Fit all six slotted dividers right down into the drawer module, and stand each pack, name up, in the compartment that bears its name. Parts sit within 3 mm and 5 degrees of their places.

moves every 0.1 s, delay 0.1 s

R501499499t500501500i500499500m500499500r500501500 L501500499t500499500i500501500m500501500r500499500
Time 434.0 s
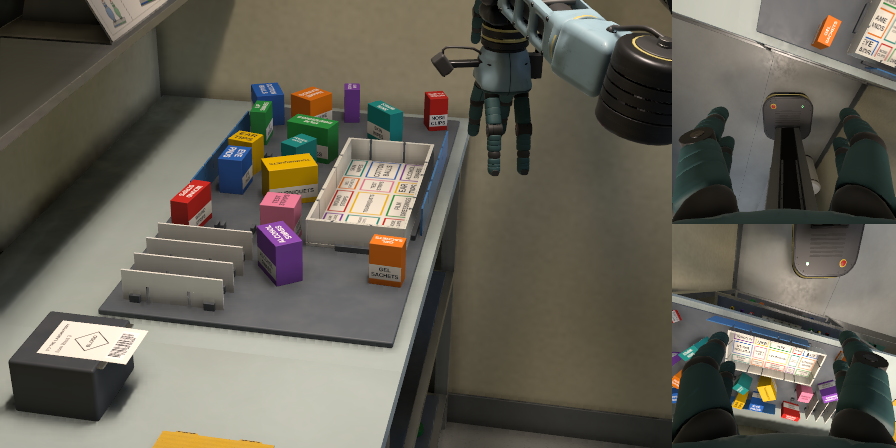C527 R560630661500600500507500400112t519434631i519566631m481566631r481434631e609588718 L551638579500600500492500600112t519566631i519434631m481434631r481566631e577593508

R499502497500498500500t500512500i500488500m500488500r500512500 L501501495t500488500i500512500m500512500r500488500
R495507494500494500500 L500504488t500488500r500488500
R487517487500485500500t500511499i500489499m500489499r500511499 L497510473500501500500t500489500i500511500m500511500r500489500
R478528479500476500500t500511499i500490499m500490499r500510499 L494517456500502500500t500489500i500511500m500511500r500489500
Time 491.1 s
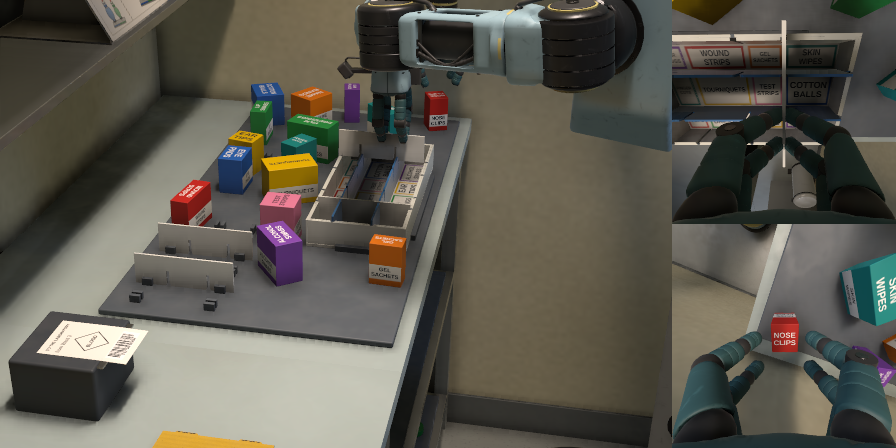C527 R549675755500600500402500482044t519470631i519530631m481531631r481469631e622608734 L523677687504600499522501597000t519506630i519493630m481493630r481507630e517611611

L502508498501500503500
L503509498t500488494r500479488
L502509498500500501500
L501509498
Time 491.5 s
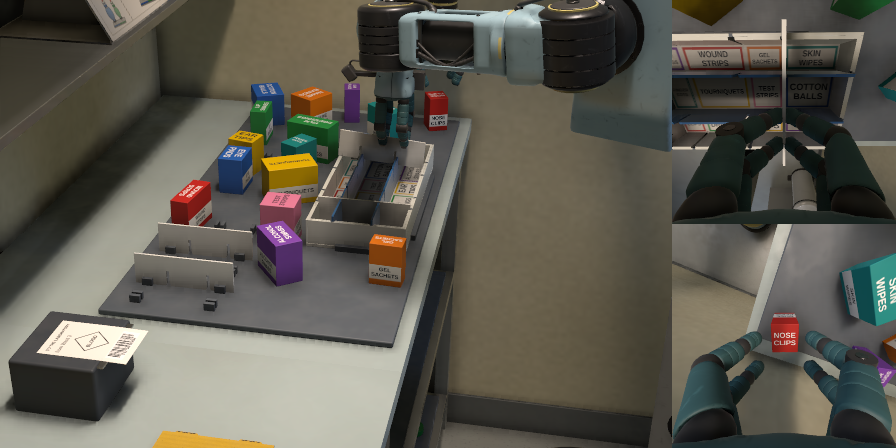C527 R549674755500600500402500482044t519470631i519530631m481531631r481469631e622608734 L524679686500600500522500597000t519506629i519494630m481493630r481507630e517611611

L501510498
L500510498
L499498498500500499500
hold
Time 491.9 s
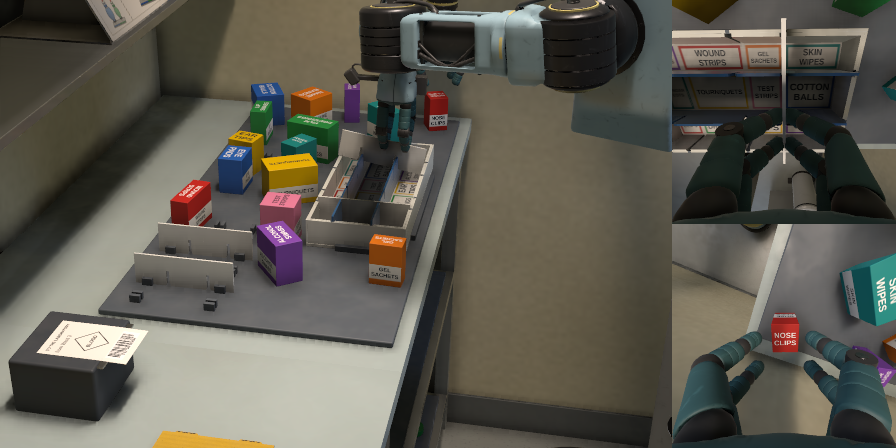C527 R549674755500600500402500482044t519470631i519530631m481531631r481469631e622608734 L524681686499600500522501597000t519506629i519494630m481494630r481507630e518612612

hold
L500498499
hold
hold
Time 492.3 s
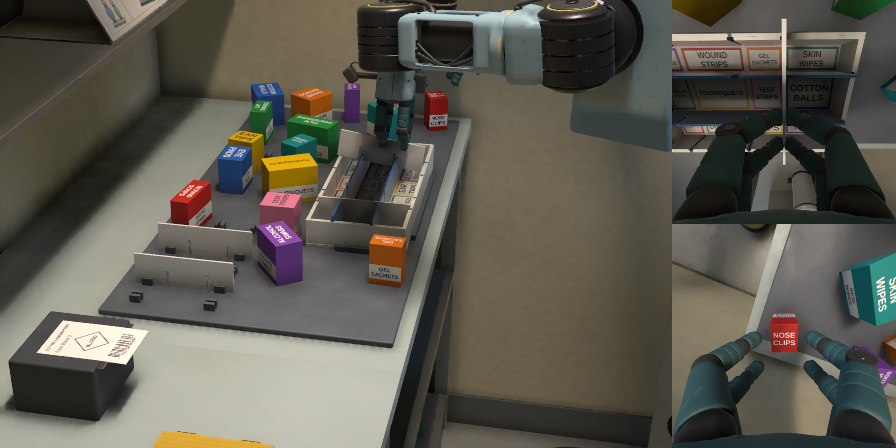C527 R548675755500600500402500482044t519470631i519530631m481531631r481469631e622608734 L524680686499600500522501597000t519507629i519494630m481494630r481507630e517611611

L501494498
L501488498
L500482498
L500480498
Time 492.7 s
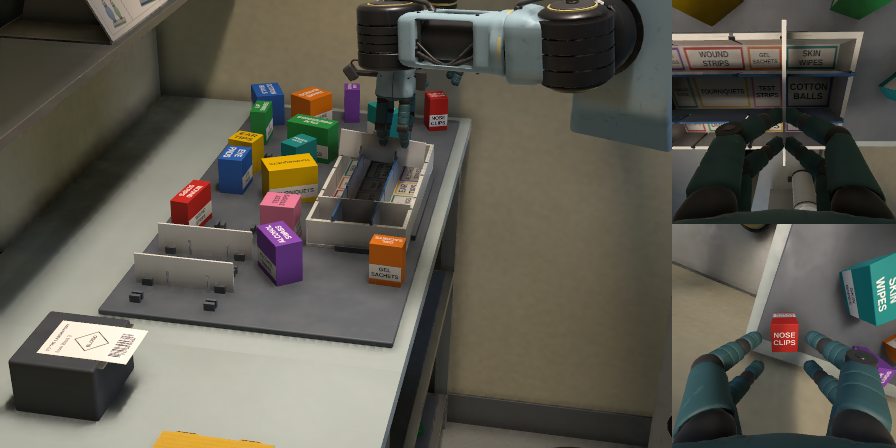C527 R548675755500600500402500482044t519470631i519530631m481531631r481469631e622608734 L524678686499600499522501597000t519507629i519493630m481494630r481507630e517611611

L500479498500500499500
L501480498
L500483498499499497500
L500487498499498495500
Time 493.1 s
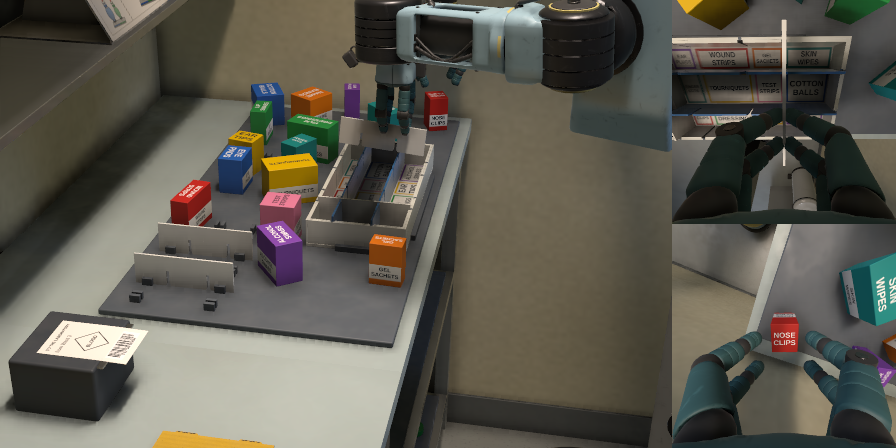C527 R548675755500600500402500482044t519470631i519530631m481531631r481469631e622608734 L524672686500600499522501597000t519507629i519493630m481494630r481507630e516608611

hold
L500495498500499497500
L500498498
hold
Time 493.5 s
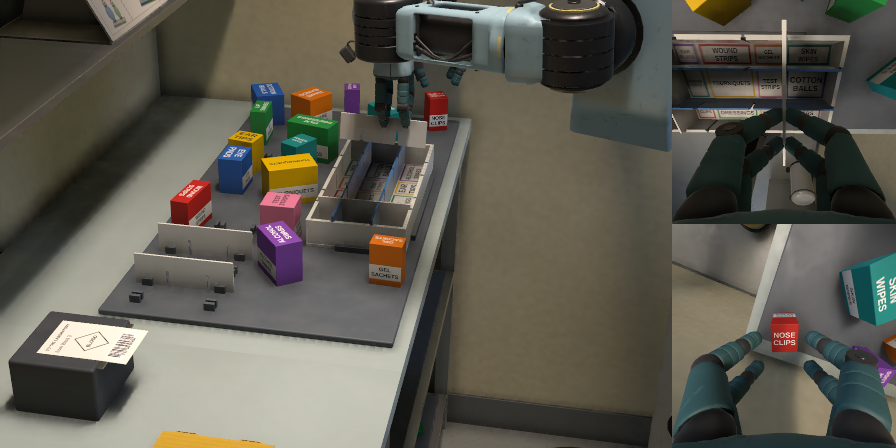C527 R548675755500600500402500482044t519470631i519530631m481531631r481469631e622608734 L524669686504600499521500598000t519507629i519493630m481494630r481507630e516607610

Lt500488495r500478487
hold
hold
L500502499500500499500
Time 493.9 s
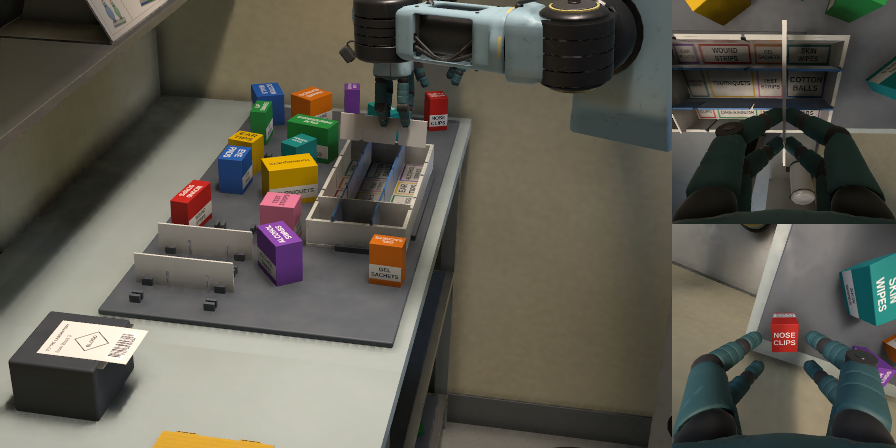C527 R548675755500600500402500482044t519470631i519530631m481531631r481469631e622608734 L524669686504600499521500598000t519507630i519493630m481494630r481507630e516607610

L499504499
L498506499499500498500
L498507499499501498500
L498507500499501497500
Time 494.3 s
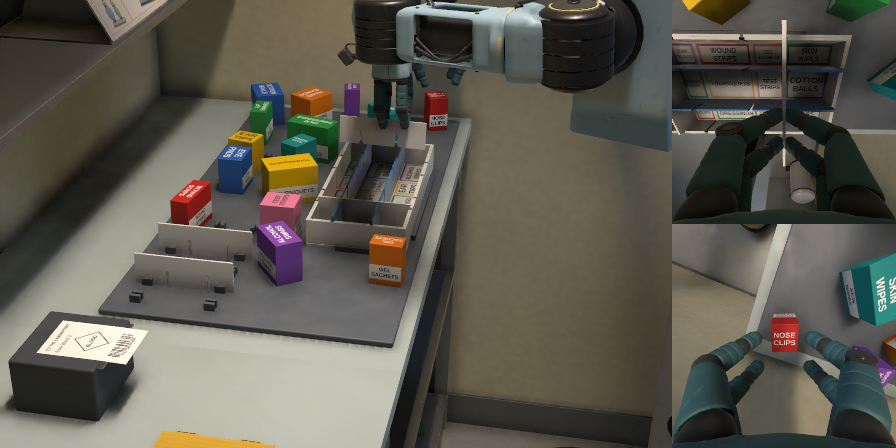C527 R548675755500600500402500482044t519470631i519530631m481531631r481469631e622608734 L523671686506600498521500598000t519507630i519493630m481494630r481507630e516608610

L498507500
L499506500500500498500
L499505499
L500505499
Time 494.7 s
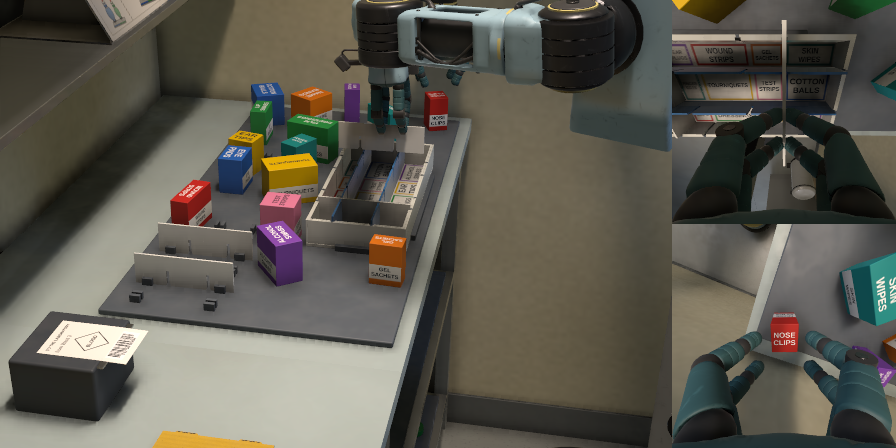C527 R548675755500600500402500482044t519470631i519530631m481531631r481469631e622608734 L523673687508600498522501598000t519507630i519493630m481494630r481507630e517609611

L500506498
L500507498
L500507498
L500507499
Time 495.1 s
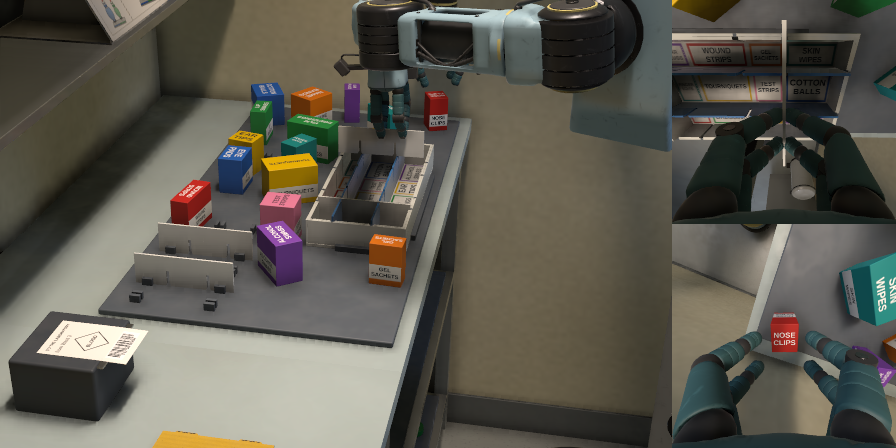C527 R548675755500600500402500482044t519470631i519530631m481531631r481469631e622608734 L523675687509600498521500598000t519507630i519493630m481494630r481507630e518610611

L500507499
L500506499500500500500
L498504499
L499504499500500501500
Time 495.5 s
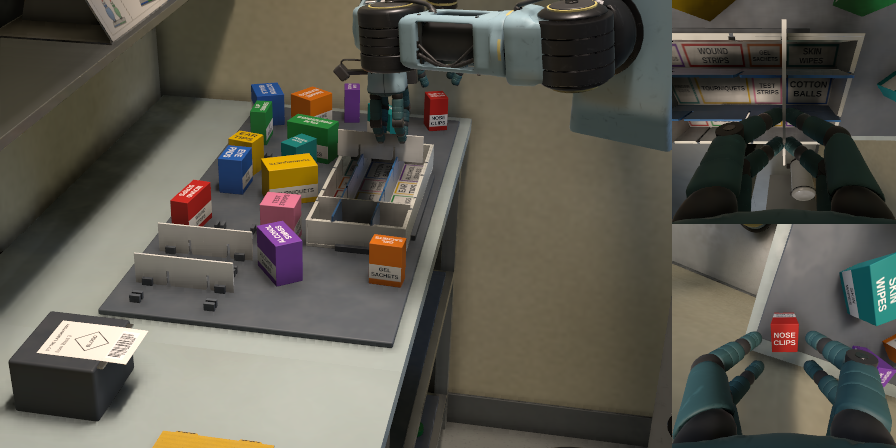C527 R548675755500600500402500482044t519470631i519530631m481531631r481469631e622608734 L523677687509600498521501598000t519507630i519493630m481494630r481507630e518611612

L500505498501500502500
L501507498501500503500
L502508498
L502508498500500502500
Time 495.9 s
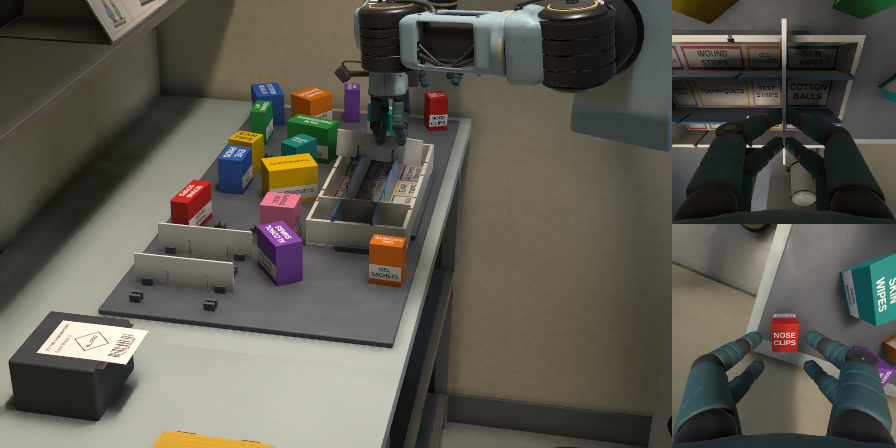C527 R549675755500600500402500482044t519470631i519530631m481531631r481469631e622608734 L522678687506600498522500598000t519507630i519493630m481494630r481507630e518611612

L503509498500500502500
L502509498
L501510498t500489495i500520490m500522487r500477486
L500510498
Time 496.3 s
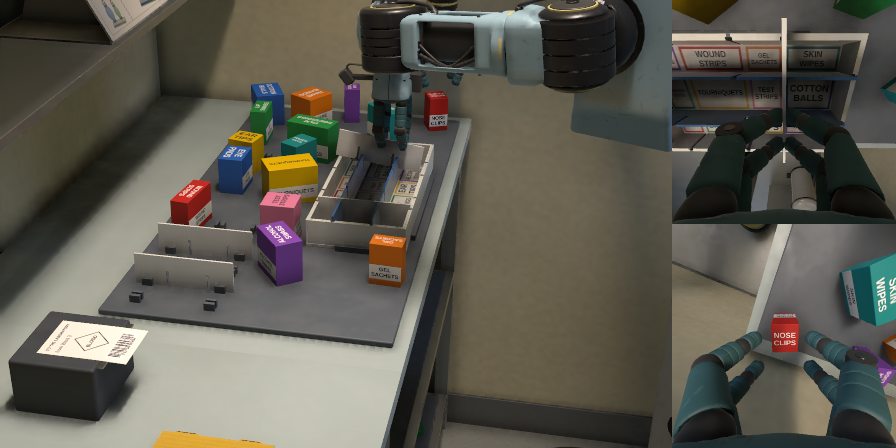C527 R549674755500600500402500482044t519470631i519530631m481531631r481469631e622608734 L523680687502600499522501598000t519506630i519494630m481494630r481507630e518612612

L500499499500500500500
L500499498500500499500
hold
hold
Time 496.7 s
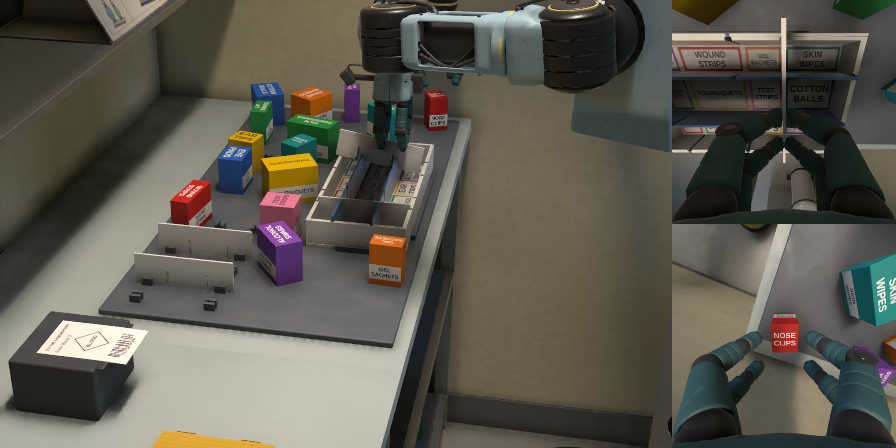C527 R548675755500600500402500482044t519470631i519530631m481531631r481469631e622608734 L523680687501600499522501598000t519507630i519493630m481494630r481507630e518612612

hold
L500500498
L500500498499500498500
L500495498
L500489498
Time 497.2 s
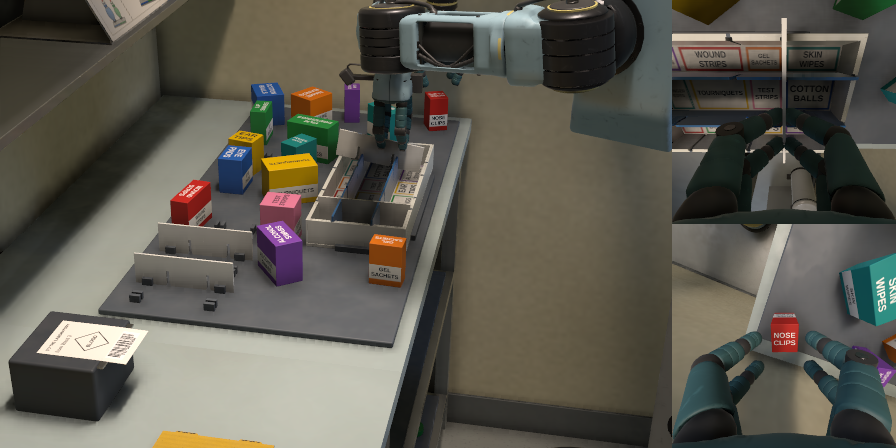C527 R548674755500600500402500482044t519470631i519530631m481531631r481469631e622608734 L523680687502600499522501598000t519507630i519493630m481494630r481507630e518612612

L500483498500500498500
L501479498
L501478498
L501478498
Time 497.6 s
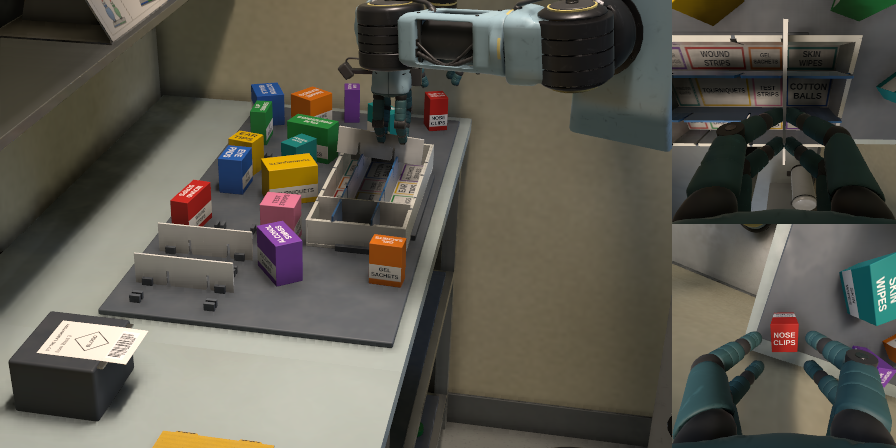C527 R548675755500600500402500482044t519470631i519530631m481531631r481469631e622608734 L523676687503600499521501598000t519507630i519494630m481494630r481507630e517609611

L501478498
L501478499
L502482497
L503487496
